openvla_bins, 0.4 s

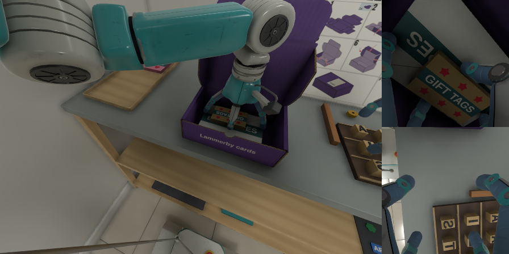R 343 20 252, -19 45 87, 91 -25 33, 94, tips 0 -54 123, 54 0 123, 0 53 123, -54 0 123. L 114 -26 401, 1 65 76, -39 71 -59, 53, tips 0 33 123, 76 0 122, 0 -34 123, -76 0 121. Base. Head 21 49. Camera 1126, 0 -65 -76

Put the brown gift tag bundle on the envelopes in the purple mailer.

128 128 128 128 128 128 189 128 128 128 128 128 128 128 128 128 128 128 128 127 122 118 128 128 128 130 128 132 129 139 128 121 128 125 128 116 128 121 128 128 128 128 128
